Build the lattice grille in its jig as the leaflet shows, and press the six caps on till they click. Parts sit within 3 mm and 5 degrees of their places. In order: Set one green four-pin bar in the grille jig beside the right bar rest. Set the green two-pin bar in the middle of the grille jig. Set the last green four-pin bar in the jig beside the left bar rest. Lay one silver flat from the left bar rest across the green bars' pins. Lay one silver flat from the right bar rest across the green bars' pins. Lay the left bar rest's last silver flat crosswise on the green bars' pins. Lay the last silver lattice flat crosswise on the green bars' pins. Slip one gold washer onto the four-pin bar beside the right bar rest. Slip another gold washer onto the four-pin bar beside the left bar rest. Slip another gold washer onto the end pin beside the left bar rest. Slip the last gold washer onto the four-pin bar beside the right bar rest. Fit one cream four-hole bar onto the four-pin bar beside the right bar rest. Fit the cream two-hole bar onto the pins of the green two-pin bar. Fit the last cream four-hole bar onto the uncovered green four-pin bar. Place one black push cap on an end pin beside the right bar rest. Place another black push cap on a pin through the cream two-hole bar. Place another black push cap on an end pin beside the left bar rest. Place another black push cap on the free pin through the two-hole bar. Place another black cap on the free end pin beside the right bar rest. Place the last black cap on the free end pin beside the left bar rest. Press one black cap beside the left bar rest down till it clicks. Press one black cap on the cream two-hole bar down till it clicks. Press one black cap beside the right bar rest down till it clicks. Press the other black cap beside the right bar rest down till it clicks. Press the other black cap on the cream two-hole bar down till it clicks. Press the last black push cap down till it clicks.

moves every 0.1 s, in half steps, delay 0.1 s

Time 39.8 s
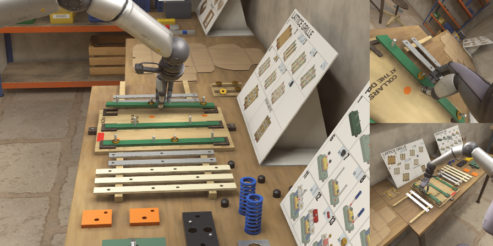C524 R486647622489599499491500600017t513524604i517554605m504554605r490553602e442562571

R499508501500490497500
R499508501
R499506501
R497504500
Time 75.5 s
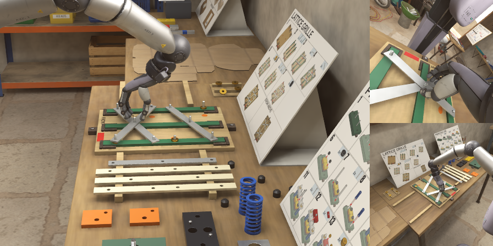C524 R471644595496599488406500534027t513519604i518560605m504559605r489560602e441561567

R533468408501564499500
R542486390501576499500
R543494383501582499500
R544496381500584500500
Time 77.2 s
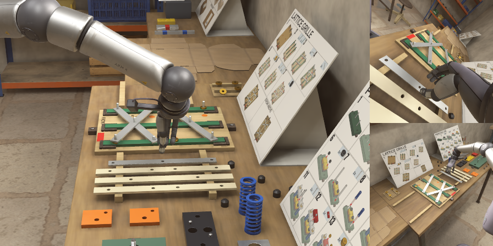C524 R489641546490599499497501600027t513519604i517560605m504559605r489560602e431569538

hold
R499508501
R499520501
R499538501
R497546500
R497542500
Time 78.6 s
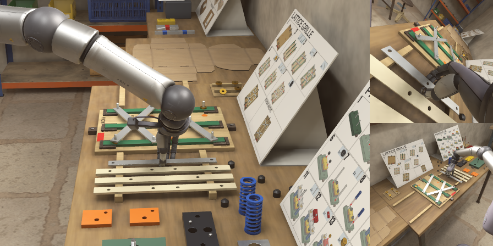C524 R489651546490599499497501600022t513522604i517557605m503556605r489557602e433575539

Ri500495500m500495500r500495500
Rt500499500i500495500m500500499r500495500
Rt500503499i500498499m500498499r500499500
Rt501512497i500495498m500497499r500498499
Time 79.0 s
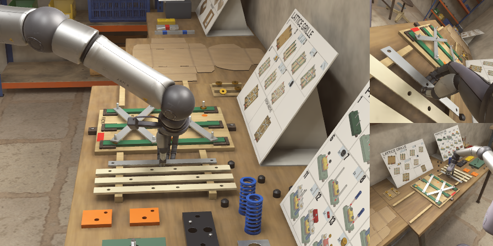C524 R489651546490599499497501600018t513522605i517552606m503553606r489553602e433575539

Rt502520494i500492497m500494498r501498499
Rt502522493i500490497
Rm501494498
Ri499489496
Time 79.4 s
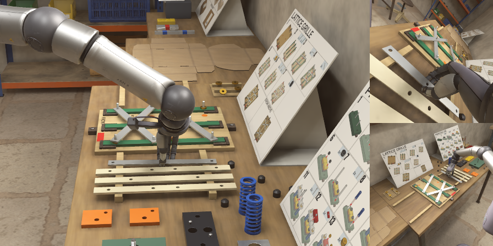C524 R489651546490599499497501600015t513524604i518552605m503552605r490553602e433575539

hold
Rm500493497
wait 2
R499484501
R498468504500502500500
R501444513500512500500
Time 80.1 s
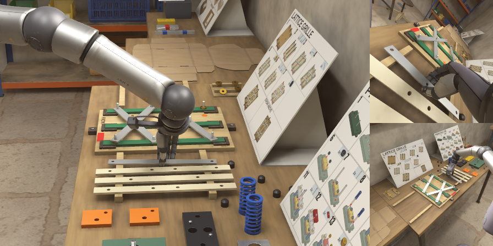C524 R489650546490599499497501600015t513524604i517552605m503552605r490552602e433575539

R504428523500524500500
R510432544501544501500
R516448560501562501500e466434482
R520470573501576501500e469436490
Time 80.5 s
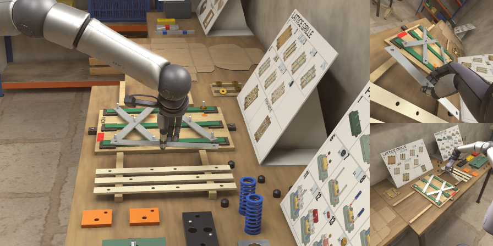C524 R491640550489599501513501599015t514524604i517552605m503552605r490552602e429567536

R521484578501582501500
R521492580501584501500
R521496580501584501500
R522496582501584501500
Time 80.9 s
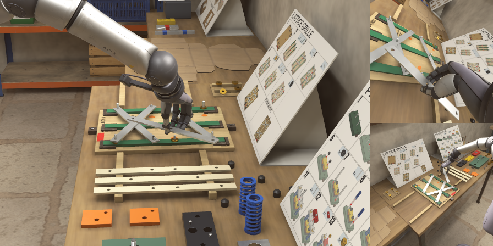C524 R494637563490599506556501583014t514524604i517552605m503552605r490552602e425557536

R522496582503586500500
R522496582501586499500
R521496580501586499500
R521498580500586500500
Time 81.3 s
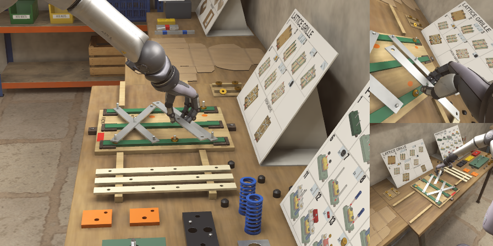C524 R499637577494599512589500546014t514524604i517552605m503552605r490552602e426548544

R521498580501584499500
R521498580501584499500
R518500578501582499500t500520493
R517508568501570499500
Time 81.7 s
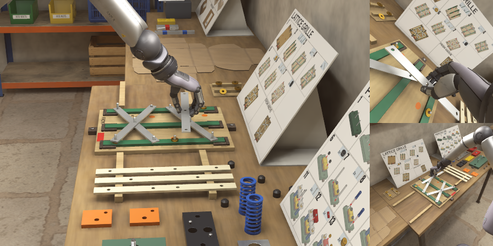C524 R503637590499599514600501499014t514524604i517552605m503552605r490552602e430539568

R514516557500554497500
R509524537500534497500
R503526519
R498520507
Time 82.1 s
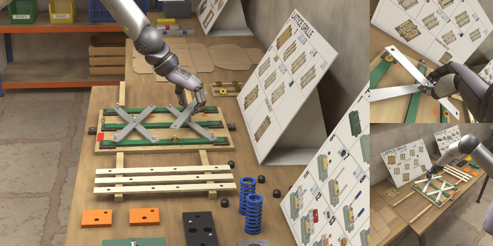C524 R505641599504599514595500470014t513524604i517552605m503552605r490552602e430542598

R499508501500502500500
hold
hold
hold
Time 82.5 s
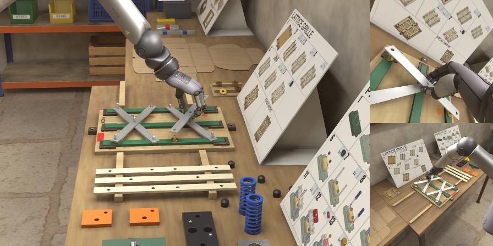C524 R506643599505599514595500468014t513524604i517552605m503552605r490552602e430545601

hold
R497498500
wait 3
R499504501
R497512500500498500500
R497512500
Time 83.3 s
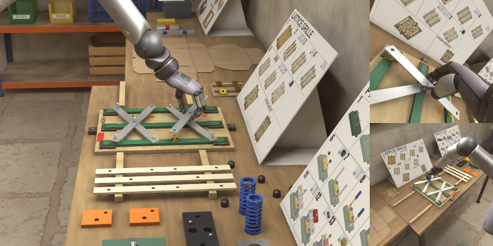C524 R506643599504599514595500468014t513524604i517552605m503552605r490552602e431545600

hold
hold
hold
hold
hold
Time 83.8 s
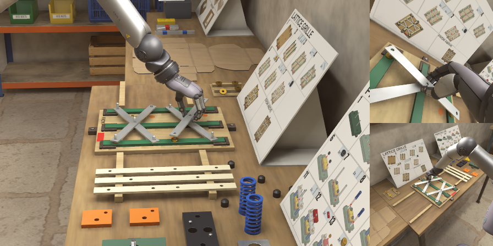C524 R505645599504599514595500469014t513524604i517552605m503552605r490552602e432546599

hold
R499502501
R499508501497498500500
R497510503496498501500
R498510504494498500500t499515496i500492498m500495498r500499500
R500504503496500501500t500505499i500497499m500498499
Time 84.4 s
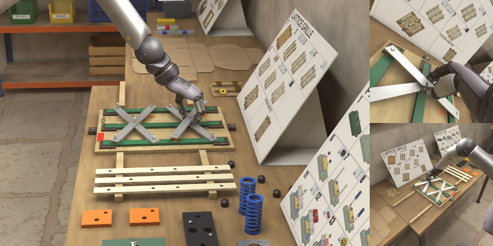C524 R505647599504599513595500470015t513524604i517552605m503552605r490552602e432547599

Rt500499500i500501500m500501500r500501500
Rt500498500i500502500m500502500r500502500
Rt500497500i500503500m500504500r500504500
Rt500495500i500506500m500507500r500507500
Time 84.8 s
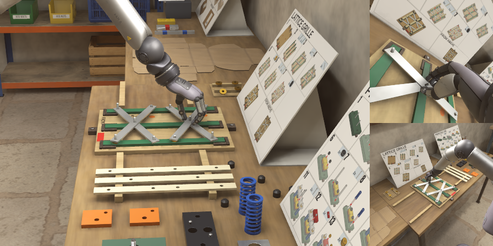C524 R506647599503599511595500470018t513522605i517553605m503553605r490553602e432548602

Rt500497500
Ri500504500
hold
Rt499500500
hold
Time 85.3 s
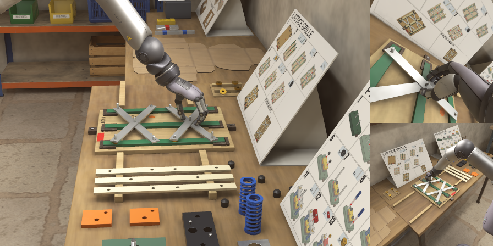C524 R506647599503599511595500470028t513519605i517560605m503559605r490560602e432548602

hold
R497480500
R497462500
R497446503
R497442503
R499456501
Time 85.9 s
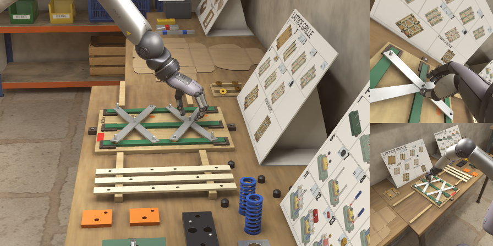C524 R506643599503599511595500470028t512519605i517560605m503560605r490560602e430546603

hold
R497490500
hold
hold
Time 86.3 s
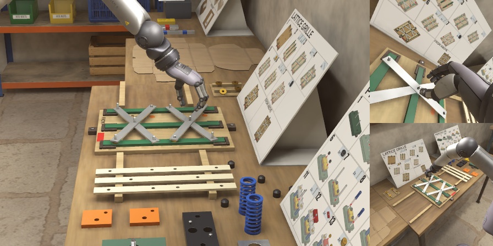C524 R506637599503599511595500470028t512519605i517560605m503560605r490560602e427543605

hold
Rt500499500i500502500
Rt500493501i499509501m500493497r500496498
Rt500483501i498519501m501480481r501482488
Rt500475499i496522499m502479468r502473469
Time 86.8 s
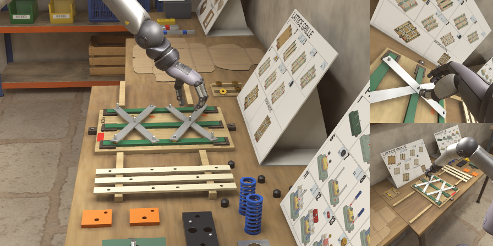C524 R505637599503599511595500470032t512515605i517565606m503555603r490557601e427543605

Rt500477497i496520497m501487467r501480462
Ri498512497m500495480r501492468
Ri499506498m501498491
Rm501499495
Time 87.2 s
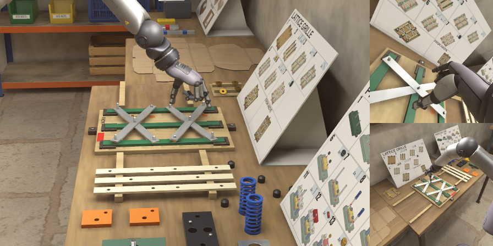C524 R505637599503599511595500470059t512491603i513588604m505537567r491533560e427543605

Rm501500496r500501497
hold
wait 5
R499490501t501508500i500490499
R499484501t501514496i500482489
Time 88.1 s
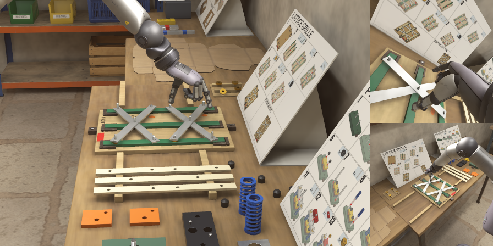C524 R505637599503599511595500470060t512490603i513589603m506536563r491534555e427543605

R499484501t500517489i500483487
Rt500514488i500489490
Rt500512491i501490496
Rt501511496i500496499
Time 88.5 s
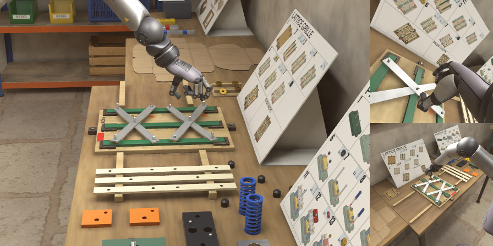C524 R505635599503599511595500470031t513509593i513568592m506536563r491534555e426542606

Ri501495500
Rt500504499i500497500
Rt500501500
hold
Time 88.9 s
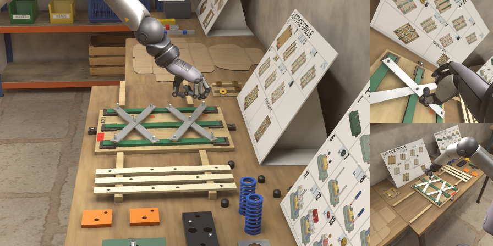C524 R505635599503599511595500470018t514518590i514562591m506536563r491534555e426542606

Rt500498500
Rt500501499i501496499m500500499 B503503500
Rt500499500i500499500 B511510500
Rt500504499i500496499 B521519500
Rt500500501i499502501 B531528501
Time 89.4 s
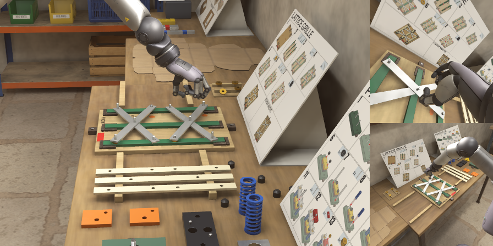C524 R506635600503599512595500470017t514518590i514559591m506536562r491534555e427542608

B539536501
B544541501
Ri500501500 B546542501
B544540501
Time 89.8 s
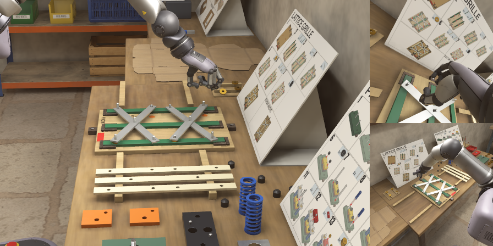C524 R516635620503599511595500470017t514518591i514561592m506536562r491534555e437542627

B540537500
B533531500
B525523501
B514513501
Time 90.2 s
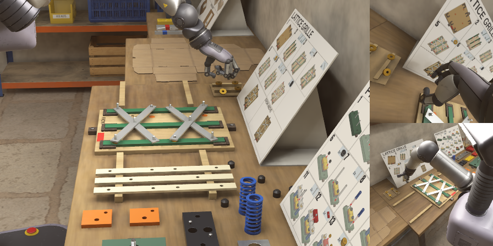C524 R528636641503599511595500470018t514518591i514561592m506536562r491534555e448542647

hold
hold
hold
hold
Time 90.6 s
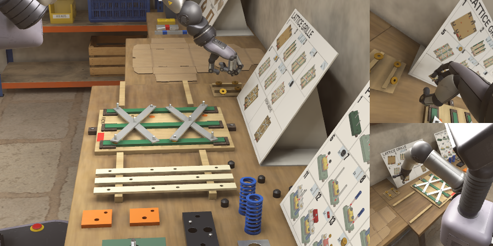C524 R530635645503599511595500470018t514518591i514561592m506536562r491534555e450542651

hold
hold
hold
R504498510497494500500
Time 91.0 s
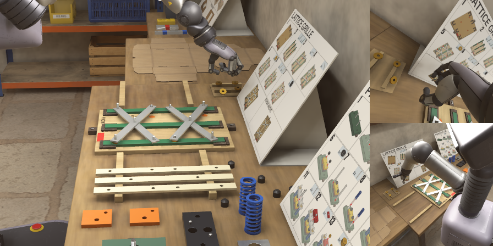C524 R530635645503599511595500470018t514518591i514561592m506536562r491534555e450542652

R511498525496488501500
R523498549493476501500
R533498570490466501500
R542500586487458501500
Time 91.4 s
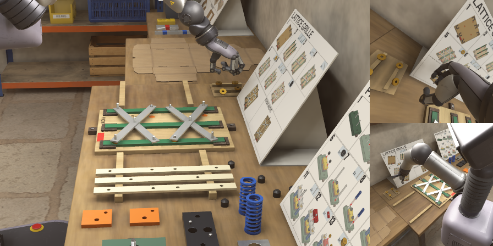C524 R532635648502600509597500476018t514518591i514561592m506536562r491534555e451544653

R545504589487454501500
R540524577489460499500
R531544558492470500500
R518552535496482498500
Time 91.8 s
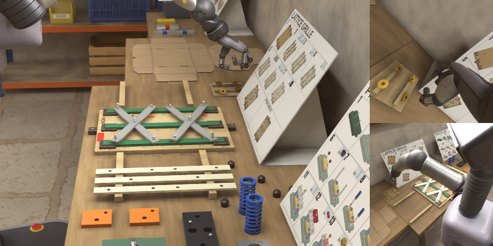C524 R539637662500600502600500500018t514518591i514561592m506536562r491534555e453552657

R508544517
R500526506
R497512503
hold
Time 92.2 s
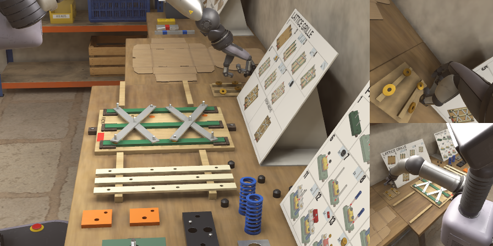C524 R541644666500600500600500508018t514518591i514561592m506536562r491534555e457559657

hold
hold
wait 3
R499514499
R499530496
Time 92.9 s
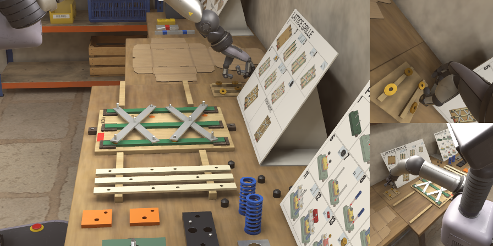C524 R541645666500600500600500508018t514518591i514561592m506536562r491534555e457559657

R499542496
R500538497
R497524500
R496512501
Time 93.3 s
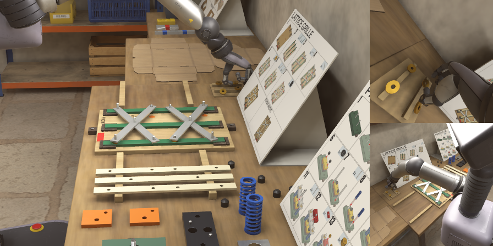C524 R541651665500600500600500508018t514518591i514561592m506536562r491534555e459562656

hold
Rt501505500i501496500
Ri501495500
Ri501495500
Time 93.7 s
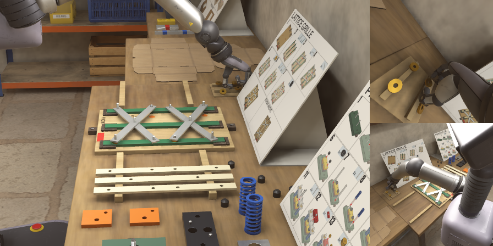C524 R541652665500600500600500508017t514519591i514560592m506536562r491534555e459563656

Ri500495500
Rt500501500i500495500
Rt500502500i500495500
Rt500503500i501495500
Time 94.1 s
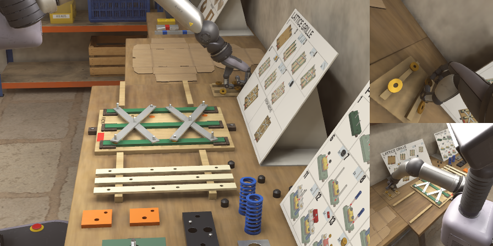C524 R541652665500600500600500508009t514523591i515553592m506536562r491534555e459563656

hold
Rt500501498i500498498
R499500501t500503497i500496497m500500498r500500498
Ri501496497m500500497
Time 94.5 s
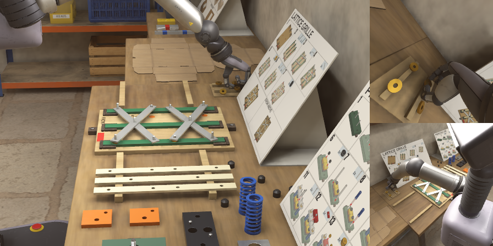C524 R541652665500600500600500508007t514524591i515551592m506536562r491534555e459563656

Rt501505498i501495498r500500498
Rt500503499i501496499m500500497r500500498
Rr500500498
Rm500500498r500500498
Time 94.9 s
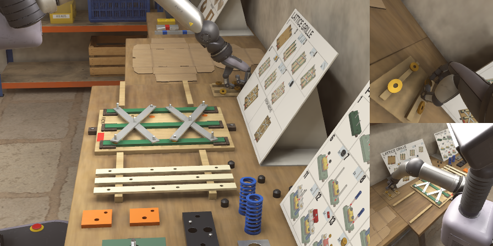C524 R541652665500600500600500508007t515524591i515552592m506536559r491534553e459564656

Rm500501498r500501498
hold
R499492501
R499478501
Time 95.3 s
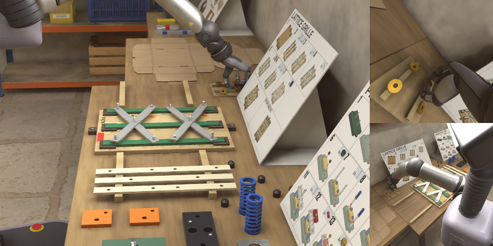C524 R541652665500600500600500508008t515524591i515552592m506537556r491535550e459564656

R498456491
R493432477500496500500
R485424447500492500500
R478430412499486501500
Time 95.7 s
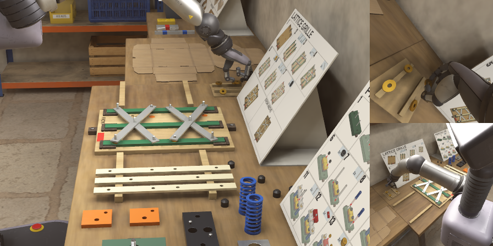C524 R541645663500600500600500509008t515524591i515552592m506537556r491535550e458559655

R470450385499482501500
R466472369500478500500
R462486365500476500500
R461494363500476500500
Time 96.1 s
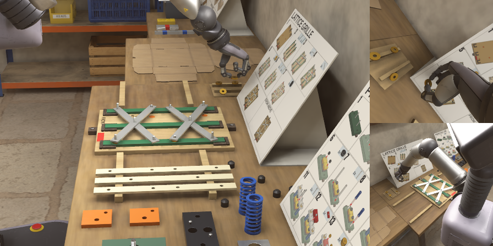C524 R537638644500600500598500519008t514524591i515552592m506537556r491535550e458545636

R462496365500476500500
R462498362500476500500
R462498362501476501500
R464500361501476501500
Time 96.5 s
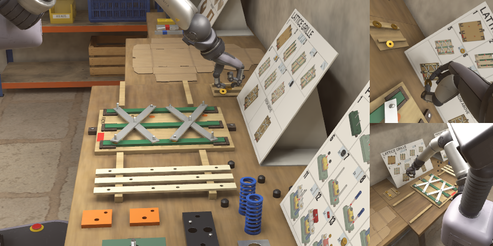C524 R531637621501600500595499532008t514524591i515552592m506537556r491535550e456543607

R462500362500476500500e454524388
R462500362500476500500e453528402
R462500362500476500500i501495497e452530414
R462500362499478501500e456536421
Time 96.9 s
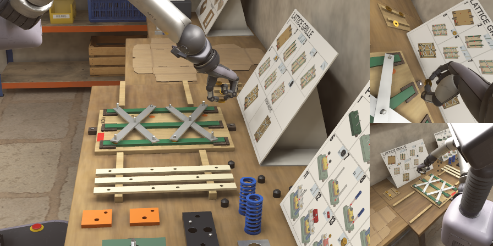C524 R525637598501600500589499545008t514524591i515552592m506537556r491535550e448546587

R466510375499480501500t501504498r500500499
R473526398499484501500i501494497m500500499
R481536431499488501500t501505498m500500498r500501498
R491538463t500506497i500493497m500500498
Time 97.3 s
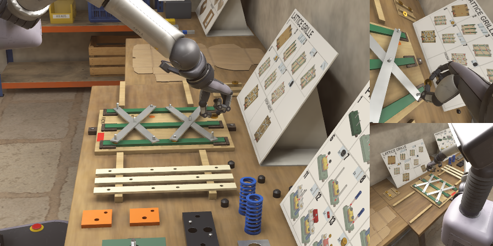C524 R519640578500600500584500555008t515524591i516551592m506537555r491535549e441553575

R495528486t500507497m500500498r500501498
R497516497t500505498i501494498
Rt500503498i501496498
Rm500500501r500499501
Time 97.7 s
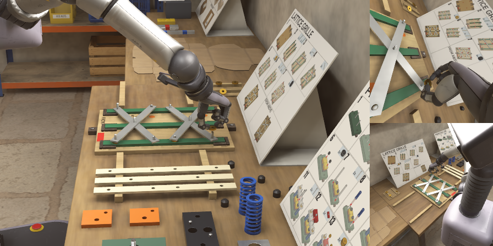C524 R519644575500600500582500557008t515524591i515551592m506537553r491536547e441558572

Rm500500502r500499502
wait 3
R500498503
hold
hold
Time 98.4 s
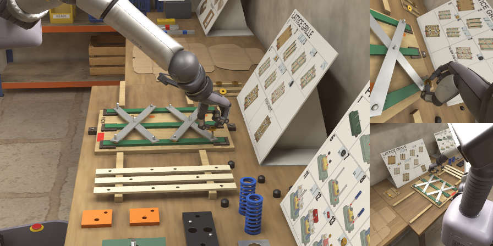C524 R519644575500600500583500557008t515524591i515551592m506537555r491535549e441558572

R500498503
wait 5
R499506501
R499514501
R499520501
R499522501501500499500
